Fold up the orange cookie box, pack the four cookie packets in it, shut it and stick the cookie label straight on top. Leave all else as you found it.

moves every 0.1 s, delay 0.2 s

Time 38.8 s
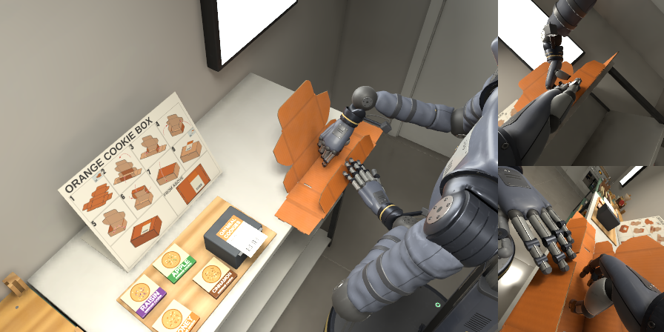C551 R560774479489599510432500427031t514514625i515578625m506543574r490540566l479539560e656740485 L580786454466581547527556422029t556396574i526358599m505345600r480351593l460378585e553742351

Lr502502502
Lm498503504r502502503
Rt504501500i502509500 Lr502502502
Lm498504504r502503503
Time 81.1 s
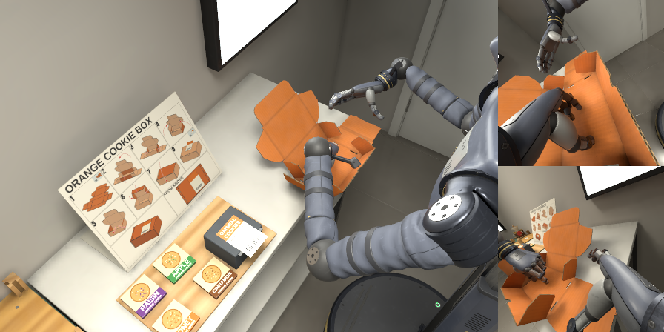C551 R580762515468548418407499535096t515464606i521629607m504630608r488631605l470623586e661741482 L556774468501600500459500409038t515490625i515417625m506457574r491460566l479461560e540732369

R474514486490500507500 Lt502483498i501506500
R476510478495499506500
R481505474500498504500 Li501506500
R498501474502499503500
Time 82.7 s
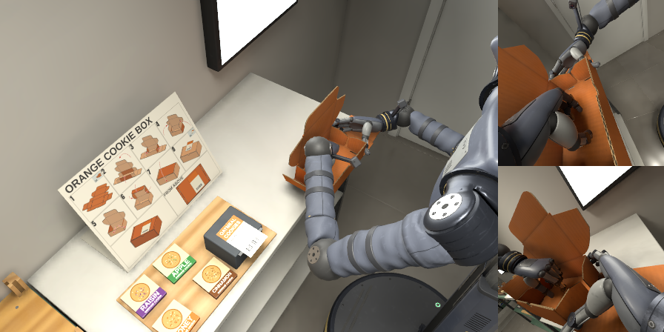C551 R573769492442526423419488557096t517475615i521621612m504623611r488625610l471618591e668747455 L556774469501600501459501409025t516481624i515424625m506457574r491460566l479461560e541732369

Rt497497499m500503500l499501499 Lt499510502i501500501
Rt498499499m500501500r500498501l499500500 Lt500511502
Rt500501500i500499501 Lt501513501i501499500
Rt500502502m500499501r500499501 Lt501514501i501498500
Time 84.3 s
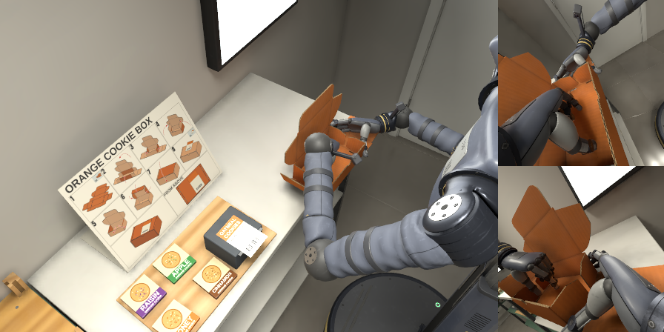C551 R572771492441529425420486558096t516472613i521624611m504624613r488620613l473616593e669747456 L556765467501600500458500409042t516496624i515420625m506457574r491460566l479461560e537729369

L488457487500502499500t499502500i499490501r500500501l500500501
L484460482t500506500i500492500
Rt500503501i500496502m500498501r500499501 L483463480t500513500i500487500
Rt500505503i500495503m500497502l499499501 L488477487499500500500i500486500
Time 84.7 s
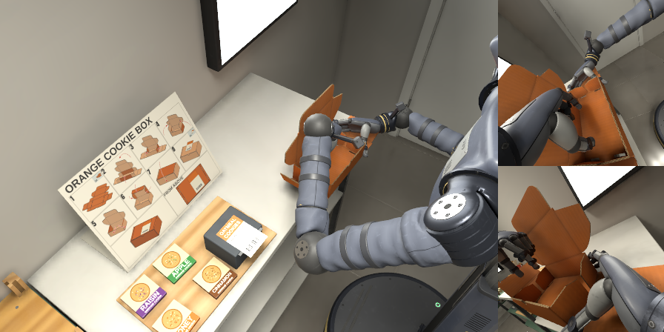C551 R572771492441529425420486558096t516472614i521624612m504624613r488620613l473616593e669747456 L553745463501600500455501410040t515492625i515415626m506457575r490460566l479461560e530723368

Rt500503502r500498501 L495493496
Rt500501501i500497503r500498501l499498502
Rt499500500i500498502 L499501502
Ri500499501
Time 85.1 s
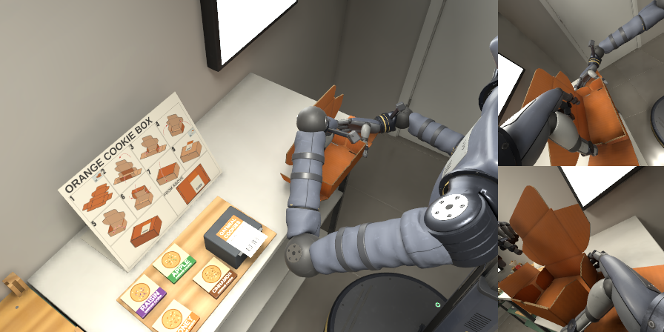C551 R572771492441529425420486558096t516473615i521623613m504622615r488619614l473616593e669747456 L549737458501600500455500410061t515505625i515401626m506457575r490460566l479461560e527720366

Rm500501500
Rt500500499 L499502502
Rt500499499l498498502 L499502503
hold
Rt499497499
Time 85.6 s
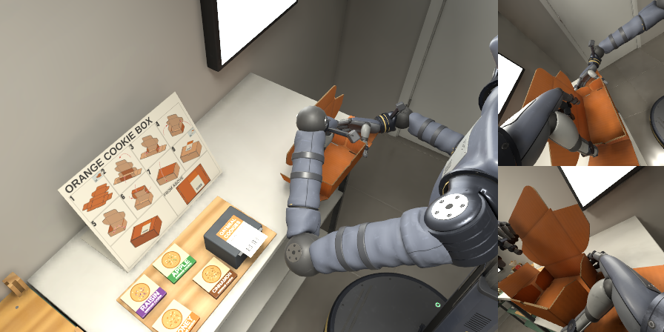C551 R572771492441529425420486558096t516473615i521623613m504622615r488618615l473616593e669747456 L549737458501600500455500410062t515506625i515401626m506457575r490460566l479461560e527720366

Ri500499500
hold
hold
hold
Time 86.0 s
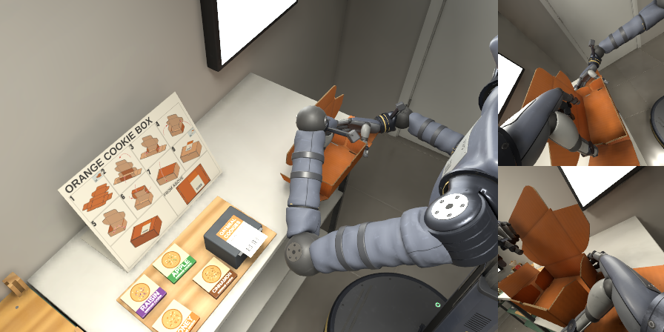C551 R572771492441529425420486558096t516471614i521623613m504622615r488618615l473616593e669747456 L549737459501600500455500411062t515506625i515401626m506457575r490460566l479461560e527720366

hold
Lt500501500i501498500m500499509r500500503
Lt500504499i503496499m498488532r499501521l502504510
Lt500506499i505494499m498459547r497477549l500493535
Lm498446539r496450552l495462547
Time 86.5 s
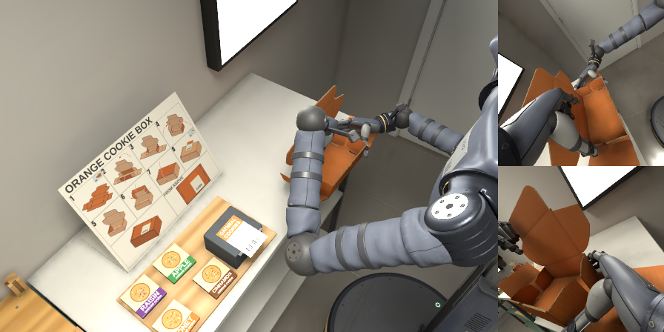C551 R572771492441529425420486558096t516471614i521623613m504622615r488618615l473616593e669747456 L549737459501600500455500411062t515506624i516401626m506457580r490460568l479461560e527720366

Lt500503499i503495499m500451519r498435532l491434531
Lm500472503r500453508l493447511
Lm500487500r501480498l498471495
Lr500492499l500489495
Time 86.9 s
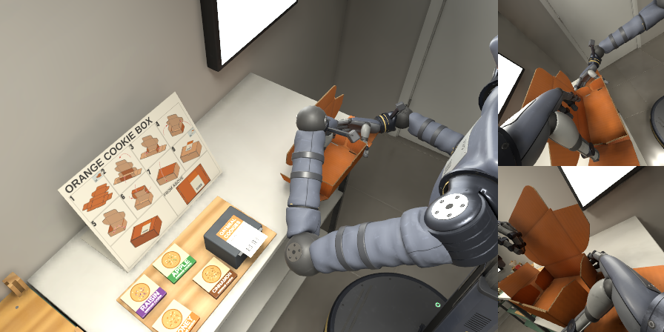C551 R572771492441529425420486558096t516471614i521623613m504622615r488618615l473616593e669747456 L549737459501600500455500411096t515511623i520395624m504406626r487417623l475428609e527720366

Lm500498500
Lr500497500
hold
hold
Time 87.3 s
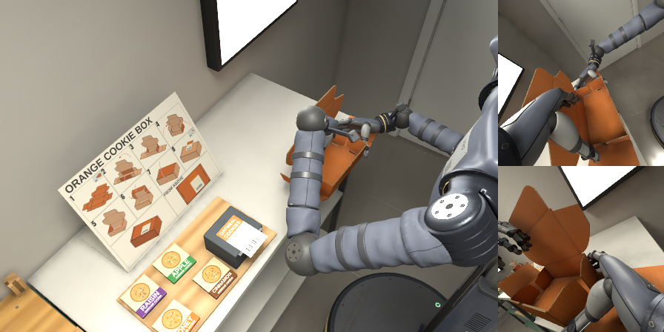C551 R572771492441529425420486558096t516472614i521623613m504622615r488618615l473616593e669747456 L549737459501600500455500411096t515512623i521396625m504394625r488393622l472396603e527720366

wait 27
Rt500501500
hold
hold
L490501491502502498500t500498501i500501500m500503500r500503500l500501501
L481501480505504497500t500495502i500504501m500504500r500504500l500503502
L476501475506505496500m500505500r500504500e499505467
L477501475506506496500t500493502i500498500m500499500r500505500l500503502
L478502476506506496500t500483503i500502501m500502501
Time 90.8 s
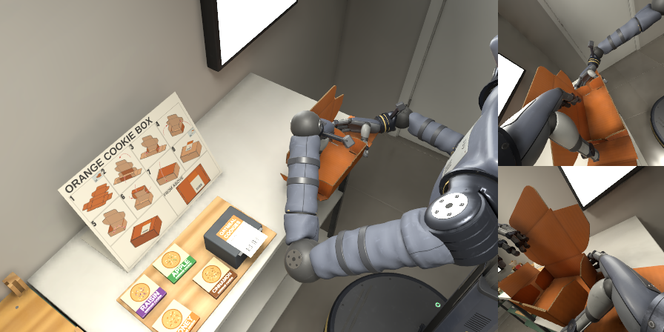C551 R572771492441529425420486558096t516472614i521623613m504622615r488618615l473616593e669747456 L545737455503600503453504412096t515510624i521400626m504396625r488396622l472397603e526721361

L479502477506505496500t500496500i500498499m500505500r500504500l500504502
L478502477506505496500t500501499i500502499m500504500r500504500
L478502477506505496500t500505498m500506499r500504500
L480505478506504496500t500500499i500502499r500504500l500503501
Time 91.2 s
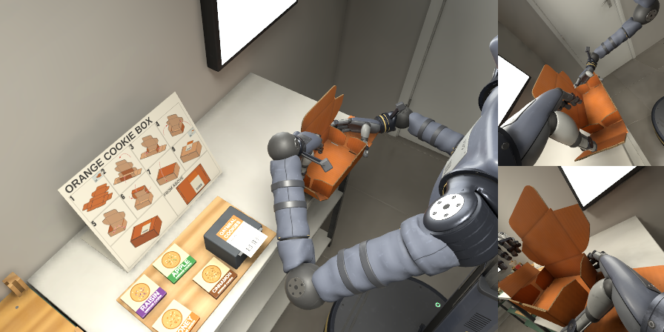C551 R572771492441529425420486558096t516472614i521623612m504622615r488618615l473616593e669747456 L537737444510599512446516417081t515497626i521403627m504399626r488401622l472401605e527722347

L482507480506503496500i500504500m500504500r500504500l500504502
L483510481506502495500t500496500i500505500m500505500r500504500
L485512483507501494500t500496500i500505500m500505500r500505500l501505502
L486515484507500494500t500496500i500505500m500505500r500505500
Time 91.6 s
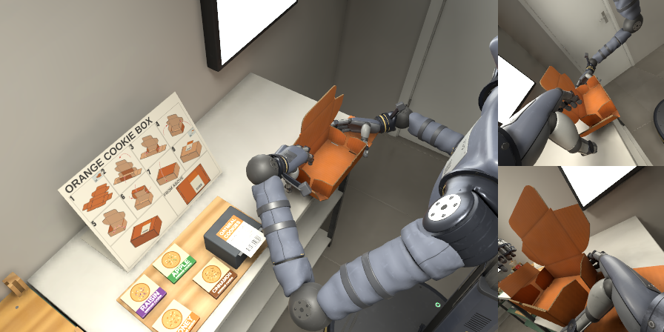C551 R572771492441529425420486558096t516472614i521623612m504622615r488618615l473616593e669747456 L528739434516596521443527423080t515501625i521405625m504405625r488406622l472406607e528722337

L488517486507500494500t500496500i500505500m500505500r500505500l500506501
L491520490507500494500t500496500i500505500m500505500r500505500
L495524495507500494500t500496500i500505500m500505500r500505500l500504500
L500528503507500494500t500496500i500505500m500505500r500505500l500502500
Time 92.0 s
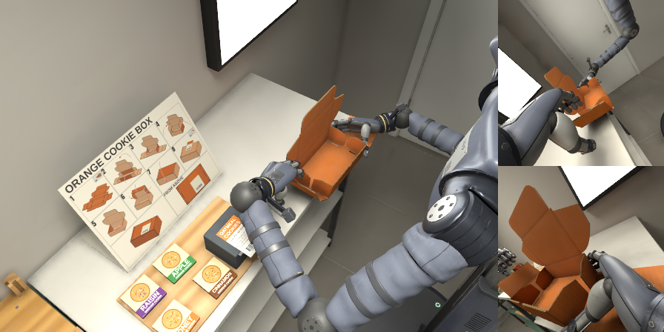C551 R572771492441529425420486558096t516472614i521623612m504622615r488618615l473616593e669747456 L523745427526591533446542427068t515496625i521412625m504412625r488412622l473413610e534726329

L506528510508500494500t500496500i500505500m500505500r500504500l500502500
L511519517507500495500t500496500
L515509522506500495500t500496500m500502500l500501500
L517503525506500496500t500498500i500502500l500501500
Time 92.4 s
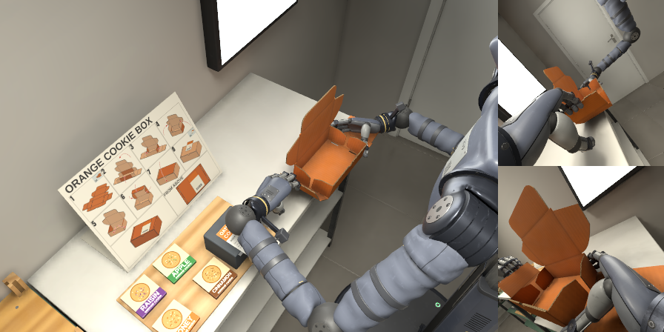C551 R572771492441529425420486558096t516472614i521623612m504622615r488618615l473616593e669747456 L524756429534584543450555433058t515491625i521418625m504418625r488418622l472416609e540732332

L517502525506500496500t501489499i500507499m500504499r500501500
L517503524505500496500t501479497i500512499m500507499
L517504524505500496500t501477496i500512499m500507499r500502500l500501500
L517505524505500496500t499506501i501495501m500498501
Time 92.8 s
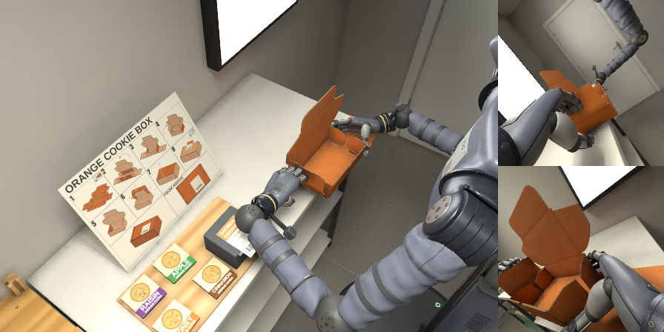C551 R572771492441529425420486558096t516472614i521623612m504622615r488618615l473616593e669747456 L531757438538578550453563438051t515487625i520421625m504420625r488419622l472417609e543735338

L517505524503499497500t499513502i501492501r500502500l500502500
L518506522499499501500m500496501
Rt499500500 L519506519493500505500t500504500i500498500m500501500r500502500l500503500
L516505516488501509500i500498500l500502500
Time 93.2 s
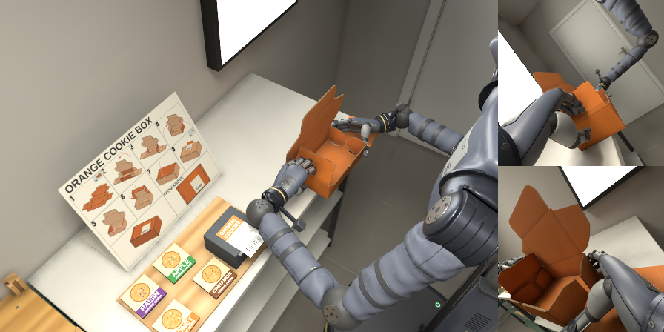C551 R572771492441529425420486558096t516472614i521623612m504622615r488618615l473616593e669747456 L540758449542572555457569442042t515481624i521425625m504422625r488421622l472419609e549740345

L510504512485500511500t500499500m500499501r500502500l500502500
Rt499500500 L505504509484500512500t500494500i500503500m500500501r500505500l500505500
L503505507484500512500t501492499i500504500m500501500r500505500
L502506507484500512500
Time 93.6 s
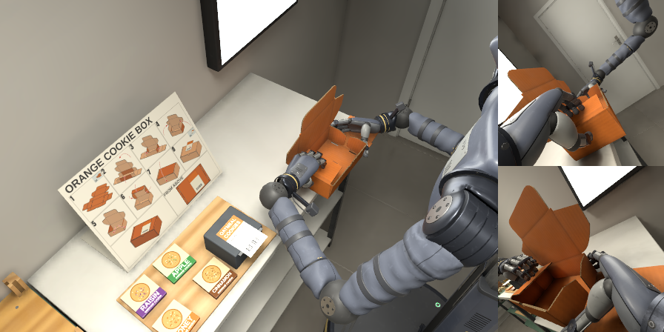C551 R572771492441529425420486558096t516472614i521623612m504622615r488618615l473616593e669747456 L545760453534584543450555433045t515483624i521423625m504423625r488423622l472421609e546738347

Rl499499501 L503507506484500512500t500501500i499500500m500501500r499500500l501500500
Ri500500501 L503511506484500512500t500495500i500503500m500502500r500502500l500502500
R498507499495500500500t500499499i500501499m500501499r500501499l500501499 L502516505484500511500
R498506499 L501517503487500509500t500493499r500503500
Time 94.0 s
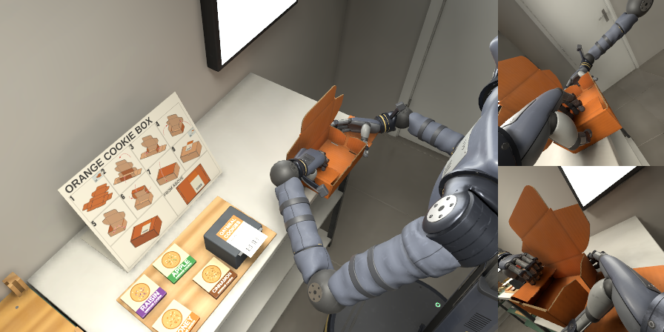C551 R572771492441529425420486558096t516472614i521623612m504622615r488618615l473616593e669747456 L546763455517596522442528423039t516479624i521426625m504424625r488427622l472425609e539733352

R498506499t500501501m500501500r500501500l500499500e501499505 L500515501490501507500t500492499m500501500l500502500
Rt500499500m500501500r500505497l498502498e502499505 L500512501492501505500t500491499i500503500m500502500r500502500l500502500
R498506499496500500500t500505503i500497502m500499501r500501500l499499501 L499509500495500503500t500491498i500504499
L499507499t500490498i499505499m500503500r500502499l500502500
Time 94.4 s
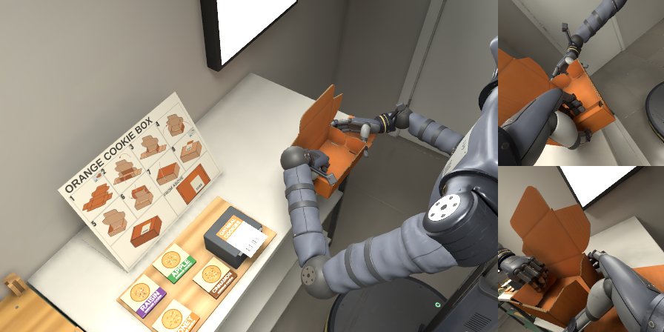C551 R572771492440529425420486559096t515470612i521624612m504623614r488619614l473617593e670747456 L546769455503600503440504420035t515477624i521428625m504426625r488429622l472427609e536731359

R498506499m500498501r500497502 L498505498501500499500t501489498i499505499m500503500r500502499
Rl499499501 L498503498502500498500t501489498i500505499
L497502498503500497500t501489497i500506499m500503499l500502500
Rt500505503i500497502m500498501r499499501l499498502 L497502499504500496500t502489497i500507499m500503499
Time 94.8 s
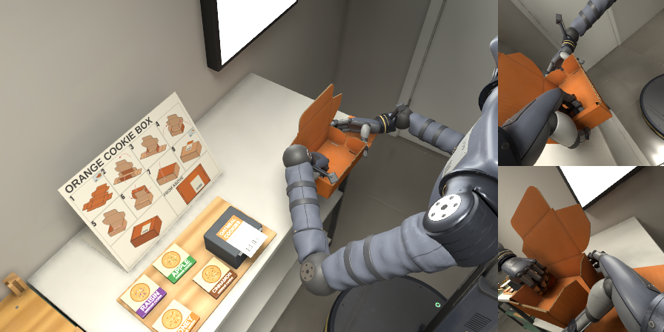C551 R572771492440529426421486559096t515471613i521623612m504622615r488620614l473616593e670747456 L545771454500600499440499420028t515473623i521431625m504429625r488431621l472430609e536731359

L498501499505500496500t501489497m500503499l501502500
Rr500499501 L498500499505500496500t501489498i500508499l501502500
Rt499502501i500498501 L498500499505500496500t501488497i500509498m500503500
Ri500499501m500501500 L497500498506500495500t502487496i500511497m500504499r500501500l500502500
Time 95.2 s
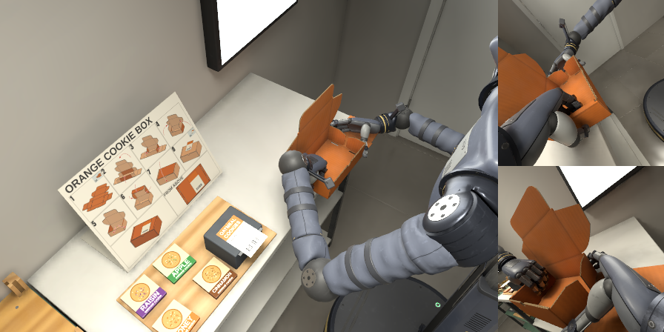C551 R572771492439529426421486559096t515472614i521623613m504620616r487618615l473615594e670747456 L545771453504600504440506420021t515469622i521433625m504432624r488432621l472432609e537732356

Rt499500500 L497501498508500494500t502485496i499513496m500506499l500502500
L497501498509500493500r500502500
L497500498510500492500t502484495i499514496m500506498
L497500498510500492500t503483495i500515496m500507498r500503500l500502500
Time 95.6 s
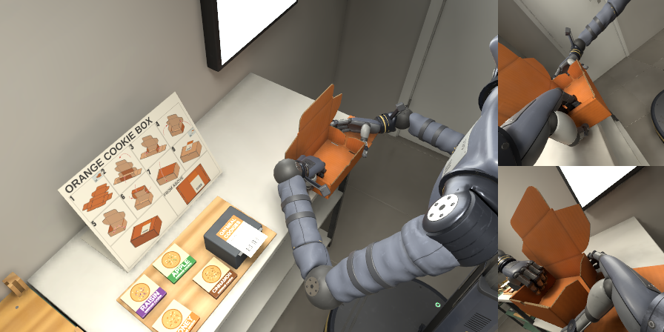C551 R572771492440529426421486559096t515472614i521623613m504621616r488617616l473615594e670747456 L544771452512598515441520422018t515466623i521433625m504432625r488432621l473434609e539734351

Rt499500499 L498500499510500493500t503482494m500507498r500503499
L499500500507500495500t503482493i500514495r500502500l500503499
Ri500499500 Lt503481493i499514495m500506498r500502500l500504499
Rt500499499 Lt503481492l500504499
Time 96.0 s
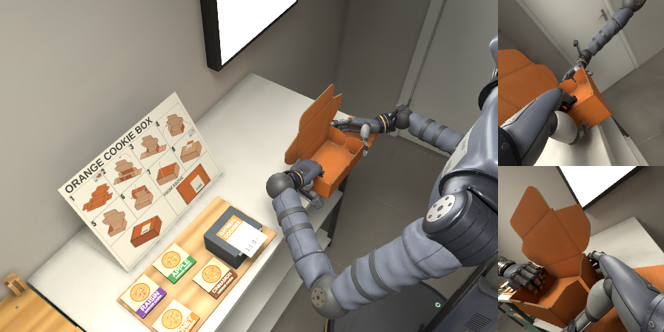C551 R572771492439529426421486559096t515472614i521623613m504621616r488617616l473615594e670747456 L544770452522594528444535425012t515464622i521437625m504436624r488434621l472434610e542736348

Lt503480492i499512496r500502500
Rm500501499 Lt503478491i499511496m500503499r500502500
Rl498499501 Lt503477491i500512496r500503500
L500499503499499500500t504476490m500504499
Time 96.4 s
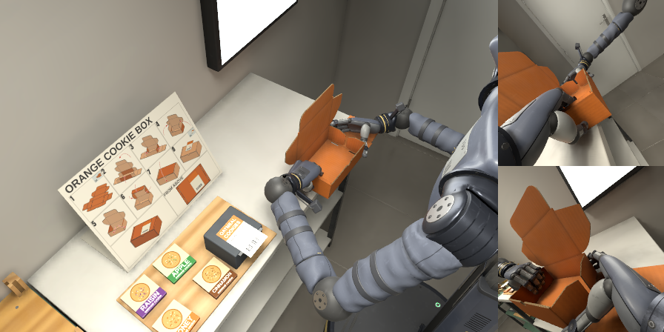C551 R572771492440529426421486559096t515472614i521623612m504621616r488617616l473615594e670747456 L544770451523593530444538426006t515462622i521441624m504440623r488436621l472435609e542736348

Rt501500500 L501499504495499503500i500512495m501504499r500503499l501503500
L502499505492500506500r500503499e489492506
L502500505490500508500i499513495m500505498l500503500
L502501505489500508500t503476489l499503500
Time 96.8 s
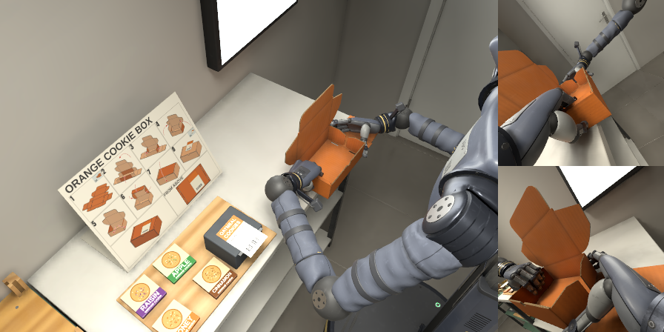C551 R572771492440529426421486559096t514471613i521623612m504622615r488617616l473615594e670747456 L543770451521594526443534425005t515461622i522442624m504441623r488439621l473436609e541735348

L503502505489500508500m500504498
L503503505489500508500l500502500
L502504505489500507500
L502506505490500507500i499511495l500501500
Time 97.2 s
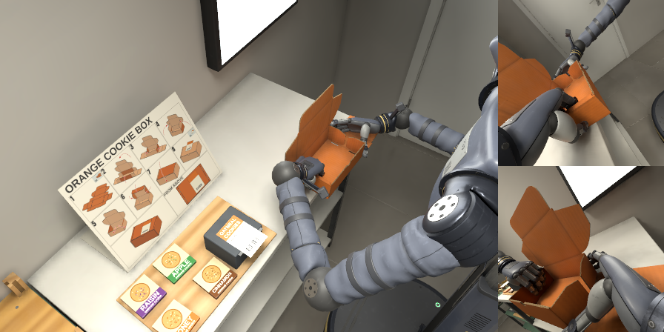C551 R572771492439529426421486559096t515471613i521623612m504622615r488617616l473615594e670747456 L544771452508599510440513421004t515462623i522443624m504442623r488441620l472439609e536731354

L503508504490500507500l500501500
L503509504490500507500
L502509504493500505500
Lt503473487m500502500r500501500
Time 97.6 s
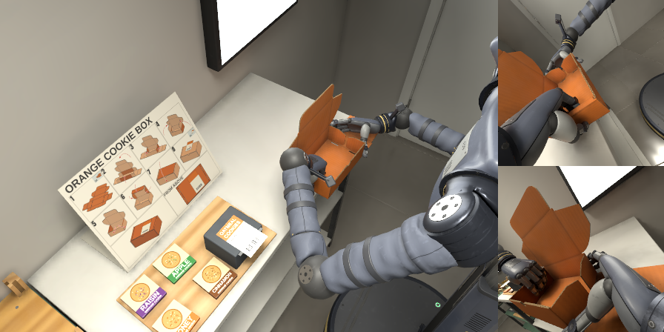C551 R572771492440529426421486559096t515471613i521623612m504622615r488617616l473615594e670747456 L544771452499600498440497420004t516462623i522444623m504443622r488441620l473440609e534729358

L501508502
hold
hold
R499499499493498500500l499499501
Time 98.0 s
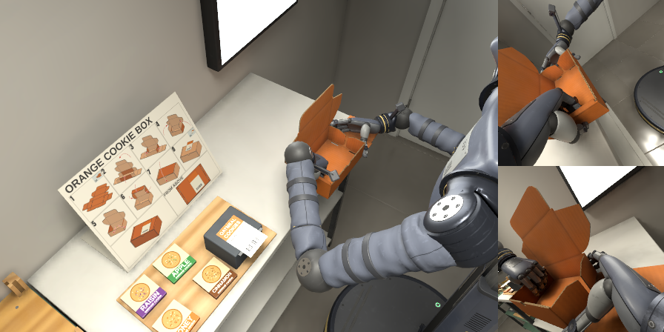C551 R572771492440529426421486559096t515471613i521623612m504622615r488617616l473615594e670747456 L544771452494600492440490421004t516463623i522444623m504443622r488442620l473441609e534728361

R500492501492497500500i500500501l500501500
R504486507495496498500t500498499i500502499m500502499r500502499l500502499
R509482516501495496500t501500500i500499500m500499500r500499500l500501500
R513483521507494493500m500501500r500501499l500501499
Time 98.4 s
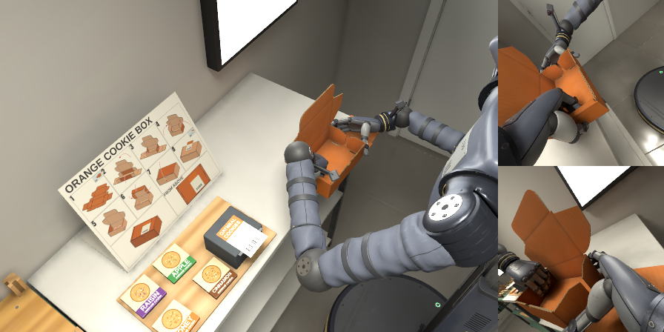C551 R572768492442525423419489558096t515471613i521624612m504622615r488618616l473615594e670747457 L544771453495600492440491421004t516462623i522444623m504443623r488442620l473441609e534728361

R514486524510493491500t500505503i500495504m500496503l500499501
R515487525511492490500t500505503i500497503m500496503
R515488525512492490500t500505503i500494505m500495504r500496502l499496503
R515488525512492491500t500503502m500495503r500495503l499495504
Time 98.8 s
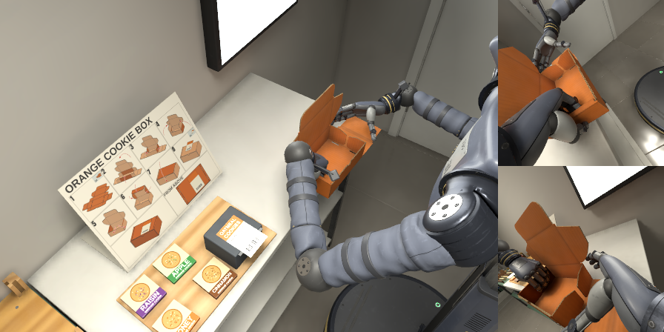C551 R578762501452540422413493549096t515473614i521621614m504621616r488618615l472615594e675743468 L544771453495600492440491421004t515462623i522444623m504442623r488442620l473441609e534728361

R515488525512492491500t500507504i500491505m500492505r500494503l500495504
R514488525512492490500t500510506i500490507m500495504r500495503l500495504
R513489523512493490500i500496503m500495503r500496503l500495503
R508494514507496494500i500496502m500495502r500496503
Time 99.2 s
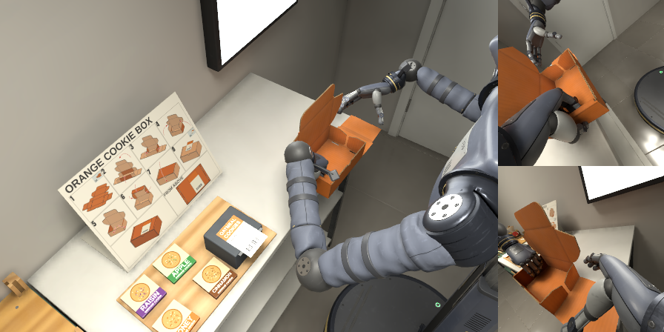C551 R586757511469560426407498537096t515479618i521614619m504613621r488613618l472610598e679735482 L544771453495600492440491421004t515462623i522444623m504442623r488442620l473441609e534728361

R503499505502498498500t500501500i500495502m500495502
Rt500508501i500492504m500494502
Rt500502501i500501500m500501500
Rt500504501i500501499m500501499l501498502
